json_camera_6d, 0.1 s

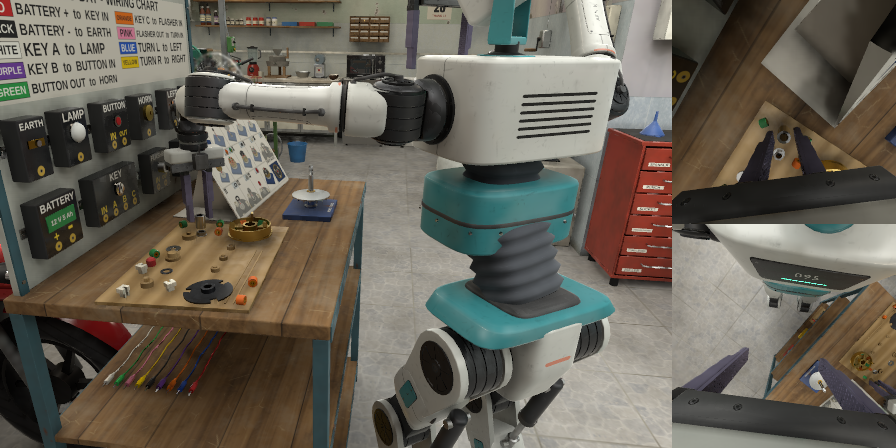R 230 -365 1080, -2 93 36, -91 14 -40, 128. L -335 -23 1171, -2 94 35, 80 -20 57, 36. Base. Camera 1264, 1 -93 -36
{"right": {"position": [0.230, -0.365, 1.080], "rotation": [0.417, 0.331, -0.846, -0.909, 0.135, -0.395], "gripper": 0.128}, "left": {"position": [-0.335, -0.023, 1.171], "rotation": [-0.604, -0.291, 0.742, 0.797, -0.202, 0.569], "gripper": 0.036}, "base": [0.000, 0.000, 0.000]}

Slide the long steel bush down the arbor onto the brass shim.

{"right": {"position": [0.230, -0.365, 1.080], "rotation": [0.417, 0.331, -0.846, -0.909, 0.135, -0.395], "gripper": 0.128}, "left": {"position": [-0.335, -0.017, 1.173], "rotation": [-0.604, -0.293, 0.741, 0.797, -0.202, 0.569], "gripper": 0.036}, "base": [0.000, 0.000, 0.000]}
